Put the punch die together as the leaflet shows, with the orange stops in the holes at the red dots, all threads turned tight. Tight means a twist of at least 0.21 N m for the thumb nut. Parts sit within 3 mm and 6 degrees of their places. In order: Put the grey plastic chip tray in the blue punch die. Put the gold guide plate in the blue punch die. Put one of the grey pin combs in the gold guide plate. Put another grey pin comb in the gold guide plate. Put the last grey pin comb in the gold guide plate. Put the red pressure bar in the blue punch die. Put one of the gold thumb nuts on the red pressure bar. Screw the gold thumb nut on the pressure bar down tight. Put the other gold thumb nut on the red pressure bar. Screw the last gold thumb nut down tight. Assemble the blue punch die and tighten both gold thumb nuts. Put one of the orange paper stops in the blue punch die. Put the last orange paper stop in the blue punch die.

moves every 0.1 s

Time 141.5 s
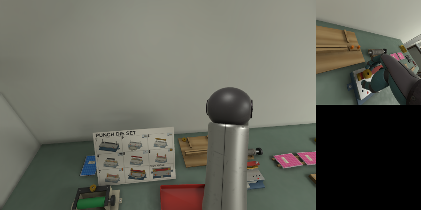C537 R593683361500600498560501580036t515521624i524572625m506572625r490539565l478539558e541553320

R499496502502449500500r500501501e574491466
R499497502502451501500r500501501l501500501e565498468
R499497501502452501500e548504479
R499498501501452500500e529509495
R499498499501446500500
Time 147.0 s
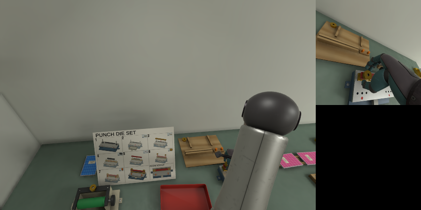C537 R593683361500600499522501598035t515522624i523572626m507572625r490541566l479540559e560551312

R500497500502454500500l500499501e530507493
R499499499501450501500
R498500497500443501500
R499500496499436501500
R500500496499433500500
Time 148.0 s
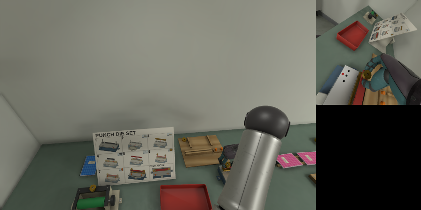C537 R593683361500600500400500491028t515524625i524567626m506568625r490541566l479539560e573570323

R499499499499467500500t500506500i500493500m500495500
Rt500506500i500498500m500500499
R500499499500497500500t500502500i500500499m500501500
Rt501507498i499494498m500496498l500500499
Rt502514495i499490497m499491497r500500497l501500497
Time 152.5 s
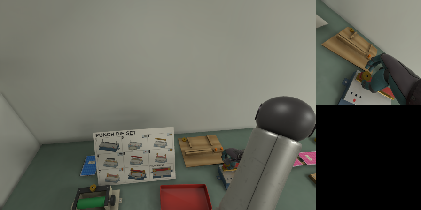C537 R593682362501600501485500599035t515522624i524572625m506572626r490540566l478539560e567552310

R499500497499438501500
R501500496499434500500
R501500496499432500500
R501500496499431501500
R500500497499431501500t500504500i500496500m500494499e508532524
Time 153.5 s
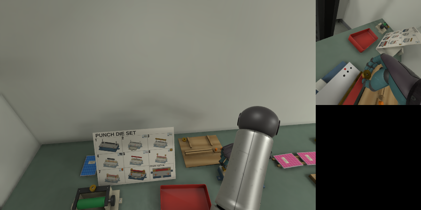C537 R593683361500600500404500472025t515526624i524566625m506567625r490540566l478539560e571573327

Ri500496500
Rt500502500i500501500m500499500
R499500500500505500500t500509498i499498499m500496499r500500499l501500499
R499500500500524500500t501511498i499497499m500495499r500500497l501500497
R499500500500544500500
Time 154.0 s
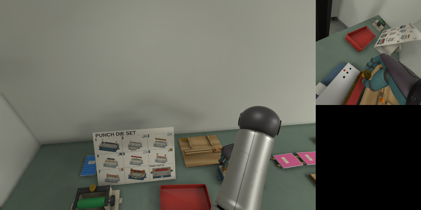C537 R593683361500600500401500488023t515527624i524565625m506566625r490540564l479539558e571572326

R498499499500557500500t501511498i499496499m500496499r500500497
R498499500500562500500t501513497i499495499r500500497l501501497
R498499500501563500500m500495498
R498499500501564500500t502516496i499494499m499495498r500500497e492472478
R498499501501564500500t502518495i499494498m499494498r500500497l500500498
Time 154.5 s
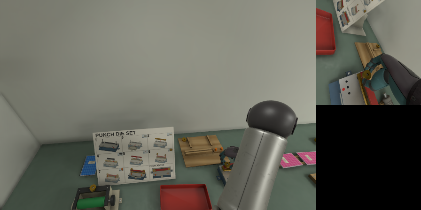C537 R593683361500600500432500574022t515527624i523564625m506565624r490540560l479540554e569562319

R498499501501563500500t503520494i499493498m499493498l500500498
R499499501501560500500r500501498l500500498
R499499501500557500500m500494498l500501498
R499499501500554500500r500501499e469487500
R498499500500552500500r499501499e453493513
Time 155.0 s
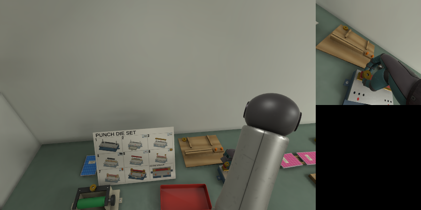C537 R593683361499600500515500599021t514527624i523563625m506564625r491541557l479541551e562552313

R498499500500552499500
R499499500500554499500r499501499l500501499
R499500500499556499500
R499500500499559499500
R499500500500561499500r500502499
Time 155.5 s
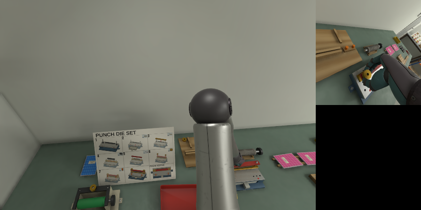C537 R593683361499600499585501553021t515528624i524564625m506565625r490542556l478542551e532556323

R498499501500563499500e413548524
R498499501500558499500
R498499501500540499500
Ri499491497m500491496
Rt502516495
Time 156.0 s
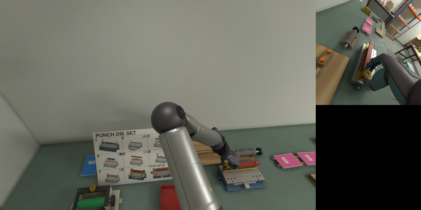C537 R593683361500600500600500491021t515530624i524565625m506566625r490543556l478542550e507571330

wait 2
Rt501512497i499493498m500493498
R500498500t500503499i500498499m500498499
Rt500499500i500501500m500501500
Rt500497500i500503500m500503500
Rt500494500i500505500m500505500
R500497500t500492500i499507500m500507500r500499502l500499503
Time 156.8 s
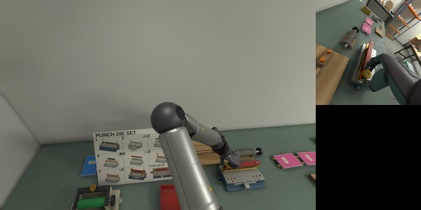C537 R593682361500600500600500492030t515525624i525570625m507571625r490543556l478542550e507571330

R500491500t500494500i499505500m500504500r500498506l501497504
R500483500i499502500m500501500r500498504l501498506
R499475503500498500500r500498506l500499503
R497472508500494500500r500499505l500500502
R490477523500483500500r500499505l500500502
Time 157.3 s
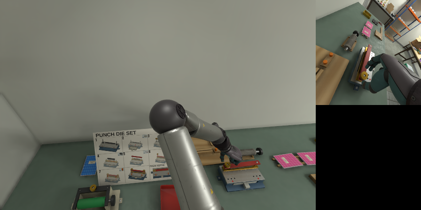C537 R592674363500600500600500496038t515520624i524573625m506573625r490540564l478539556e506566326

R484485538500472500500r500500502
R478492551500464500500r500500501
R476496557500460500500l501500502
R474499559500458500500r500500501
R474500559501457500500
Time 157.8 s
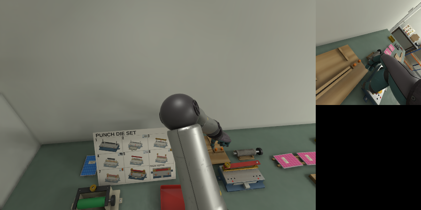C537 R582671386500600499586500551038t515520624i524573625m506573625r490540566l479539559e513560323

R472499557501457501500l500500501
R469499555501457501500
R465498552501457501500
R460499548501457501500
R451498541501457501500
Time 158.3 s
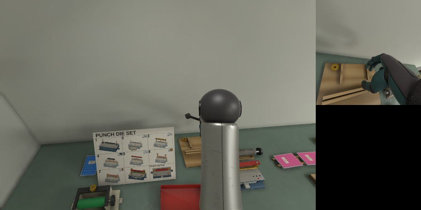C537 R566672410500600498537501593038t515520624i524573625m506573625r490540566l479539560e538557324

R444502534501458501500
R444515525502462501500
R450530518502469501500
R467542510501480501500
R483545504
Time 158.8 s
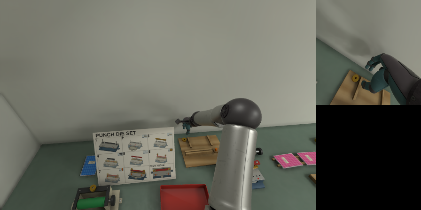C537 R546682420501600500490500599038t515520624i524573625m506573625r490540566l479539560e557567329

R495538499
R499527498
R500514498
hold
hold
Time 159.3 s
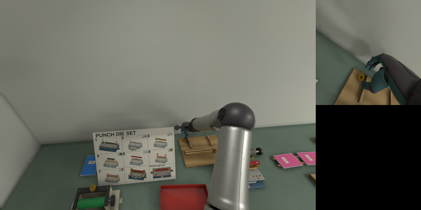C537 R545691420500600500489500599038t515520624i524573625m506573625r490540566l479539560e558574333

hold
R500507499
R500515499
R501521499
R501523500t500504500i500496500m500495500
R501521499
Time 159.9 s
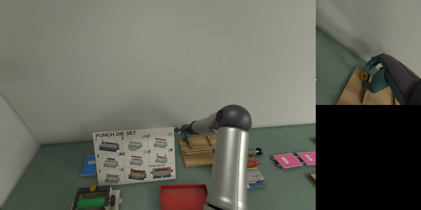C537 R545698420500600500489500599036t515521624i524573625m506572625r490540566l479539560e558579336

R500517499t500504500i500496500
R500509499t500503500i500496500m500495500
Rt500503500i500496500
R500500499t500503500i500496500m500495500
Rt500499500i500496500m499500500
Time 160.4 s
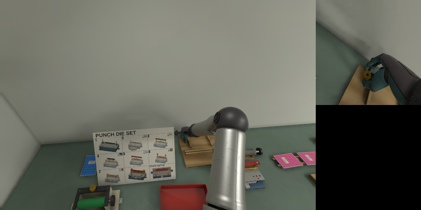C537 R545702420500600500489500599025t515525624i524566625m507566625r490540566l479539560e558582337

Ri500496500m500501500
Ri500498500
Rt501508499m500496499r500500499l500500499
Rt502515497i499497499m500492498r500500497l501500497
Rt502520495i499493498m500490497
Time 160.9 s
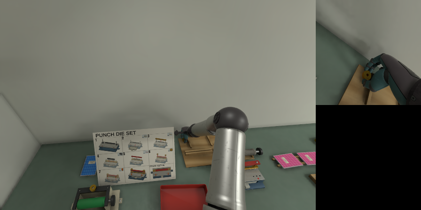C537 R545702420500600500489500599023t515526624i524564625m506565625r490540565l479539559e558582337

Ri499492497r500500497
Rt501518495i499490497m499491497r500500497l501500497
Rt501513497i499493498m499493498r500500497
Rr500500497
Rr500500497l500500498
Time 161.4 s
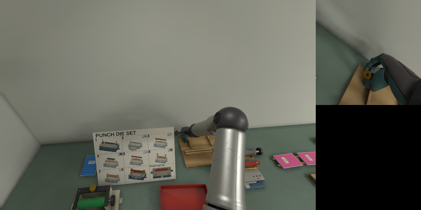C537 R545702420500600500489500599022t515527624i524564625m506564625r490540560l479539554e558582337

Rl500500498
R500498499
R500492499r500501498l500501499
R500483499
R501473499
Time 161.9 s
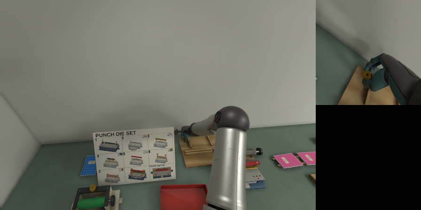C537 R545699420500600500489500599022t515527624i524564625m506564626r490540558l479540552e558580336

R501464499m500493497r499501499l500501499
R501452499
R505443499500499500500
R521443497500497500500t501514496r500501499l500501499
R541451494500494500500t501515496i499493498
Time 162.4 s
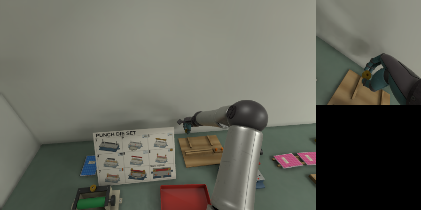C537 R550678419500600500487500599022t515527624i524564625m506564625r490542557l478541551e562568328

R559467492500491500500t501517495i499492497m500492496r500502499
R569482489500488500500t501519494i498491497m500491496
R572493481500482501500t501520494i498490497e581538461
R572497474500477501500e579547456
R569498465500471501500
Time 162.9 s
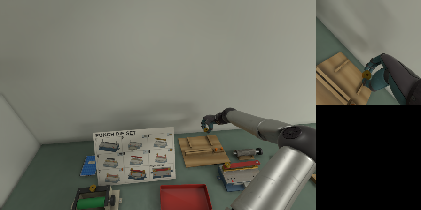C537 R579671412500600499463501593021t515527624i523564625m506564625r490543556l478542551e593577311

R566498460500466500500
R562499456501463500500
R559499453501461500500
R556500451500459500500
R554500450499458500500
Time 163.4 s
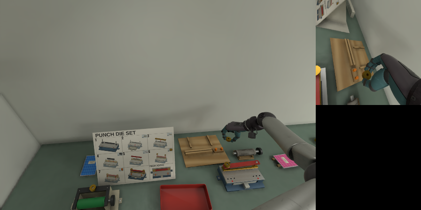C537 R606671392500600500418500557021t515527624i523564625m506564625r490543556l478542551e611596296

R552500450499458500500
R551500450499458500500
R550501451499459500500
R548502453499461500500
R540506460499467500500
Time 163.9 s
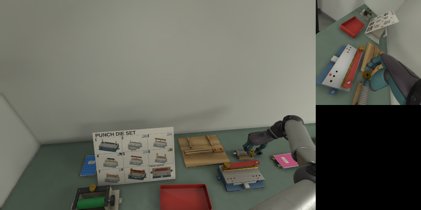C537 R629672371499600501400499500021t515527624i523564625m506564625r490543556l478542551e611606300

R531510469499473499500
R517513481499483499500
R507513491
R500509498
Rt501513497i499493498m500494498
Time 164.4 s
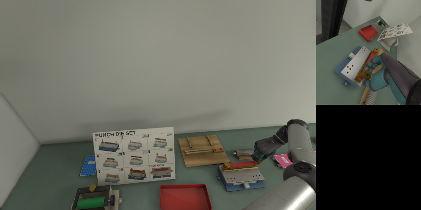C537 R635677364499600500402499480021t515527624i523564625m506564625r490543556l478542551e609612305

hold
hold
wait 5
R498500500
R497501500
R496503500
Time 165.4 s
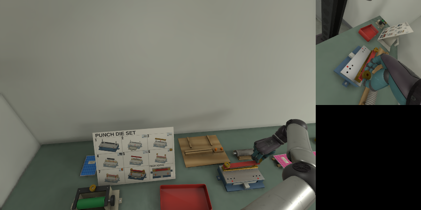C537 R635677365500600500402500480022t515527624i523564625m506564625r490543556l478542551e609612305

R497505499
R499505499
hold
R499501500
R498500499
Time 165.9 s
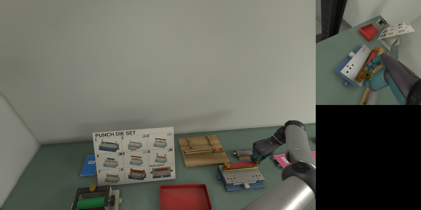C537 R634679365500600500402500480022t515527624i523564625m506564625r490543556l478542551e609613305

hold
R498499498
R499499497
R500500497
R500500498
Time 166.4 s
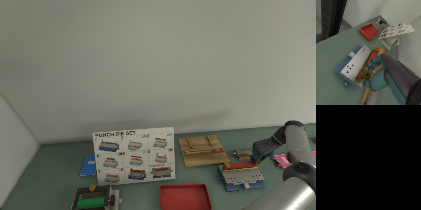C537 R634680365500600500402500480022t515527624i523564625m506564625r490543556l478542551e610612305

R501500499
R500500500
R499500500
R498501499
R498503499
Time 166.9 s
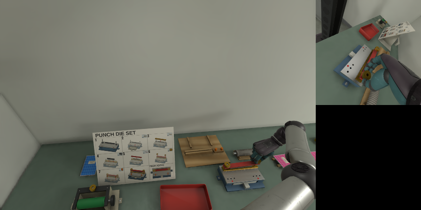C537 R635680365500600500402500480022t515527624i523564625m506564625r490543556l478542551e609613305

R498503499
R499502499
R499501499
Rt501515496m499493497
hold
Rt501516495
Rt502518495i499492498m500492497
Rt502520494i499491497m500491497
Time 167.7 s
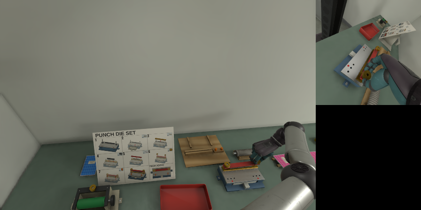C537 R635681365500600500402500480021t515527624i524564625m506563625r490543556l478542551e609614306

R499500499500512500500e508501486
R499500499500535499500
R499499499500555499500
R499498499501566500500
R499499500501569501500
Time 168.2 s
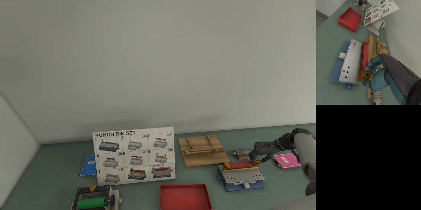C537 R634681365501600499406501533021t514527624i524563625m506563625r490543556l478542551e617608288

R499499500501570501500e509466431
R499498500501570500500
R498498500501570500500
R498499500502567500500
R498500500502562500500
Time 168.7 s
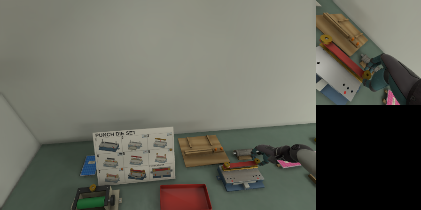C537 R634682366500600498483501598021t514527624i524563625m506563625r490543556l478542551e615587268

R498500500501556499500
R498500500500550499500
R498500500500544499500t506520494
R499500499500540500500
R499500499500539500500
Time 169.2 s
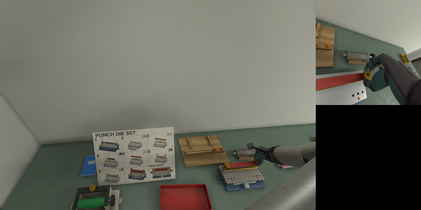C537 R634682365499600500555501584021t512528624i524563625m506564625r490543556l478542551e592561294

R499500499499538499500
R498500500499538499500
R498500500499538499500t505518495i498489497m500489496
R498500500499543499500e413533570
R498500500499548499500
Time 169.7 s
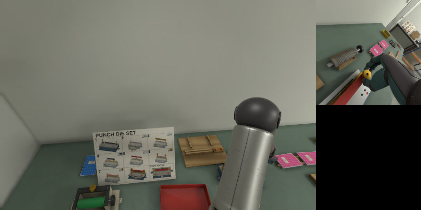C537 R635682365499600501593501538021t516528624i524565625m506564625r490543556l478542551e559563325

R498499500498554499500
R498499501499561499500
R497499501499565500500t500519495m500492497
R497500501499568500500
R497500501499559500500t500512497i499493498m500495498
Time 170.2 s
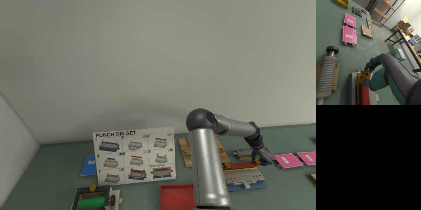C537 R635681365499600501586501449021t516528624i524564625m506563625r490543556l478542551e537591344

R497500500499536499500t501502499i500499499m500498499
R498500500499505500500t502498500i500502500m500500499
R498500500500472500500t502496500i500504500m500502499
R498499500500448501500t501494500i499506500m500507500r500499501l500499501
R498499500500436500500i499506500m500508500r500499502
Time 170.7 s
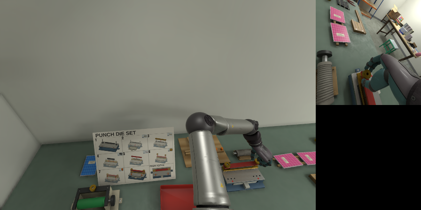C537 R635682365499600500585501448029t517524624i525569625m506567625r490543556l478542551e536592345

R499499499500434500500t499498500i499504500m500507500r500498506l500499504
R500500498500439499500t499500500i500501500m500503500r500499504l501499503
R500499498500444499500m500499500r500499507l501499506
R499498500501450499500t499500500
R499497500501455499500r500499504l500499504
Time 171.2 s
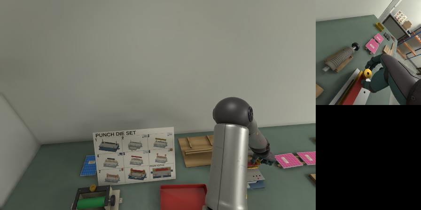C537 R635682365499600498594502534035t516522624i524572625m507572625r490541564l479540557e556565328

R499497501502459499500t498500500r500500502l500500502
R499497500501460500500
R500497500501461500500
R501496500502461500500
R501496500502461500500
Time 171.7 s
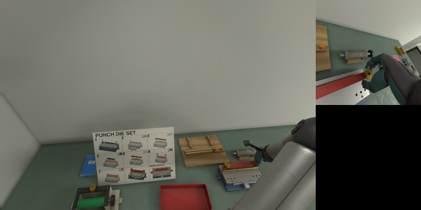C537 R634683365499600498558502582035t515522624i524572625m506572625r490541566l478539559e589561298

R501496500502459500500e566540419
R502495500502453500500e561557424
R502495500502447500500
R503495499502440500500
R503496498502435500500
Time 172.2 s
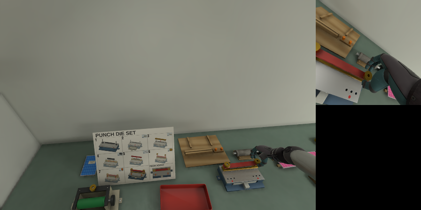C537 R634682366500600498488502599034t515522624i524572625m507572625r490541566l478539559e614584269

R502498498501432501500
R501499498501432501500
R499500498500431501500
R499500498500431501500t500504500i500496500m500495500
R499499499500431501500
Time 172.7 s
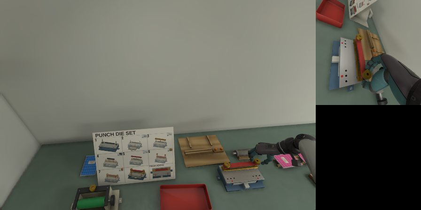C537 R635682365501600500408501540033t515523624i524571625m507571625r490541566l478539559e617608285

R499499499499435501500i500496500m500495500
R498498499499455501500t500504500i500496500m500495500
R497498499499477500500i500496500m499500500
Rt500499500i500496500m500501500
Ri500495500
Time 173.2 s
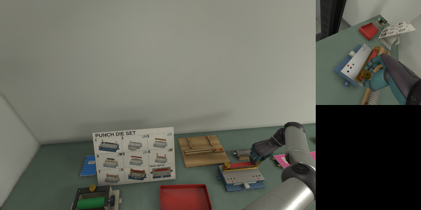C537 R635682365500600500402500481025t515526624i524565625m506567625r490541566l478539559e610614305

Rt501507498i499498499m500495499r500500499
R499499499500504500500t501513497i499496498m500493498r500500497l501500497
R500499499500523500500t501510498i499497499m500495499e513495474
R500499499500545499500t501511498i499496499m500495499r500500497
R499499499500561500500t502512497i499494498m500494498r500500497l501500498e527480427
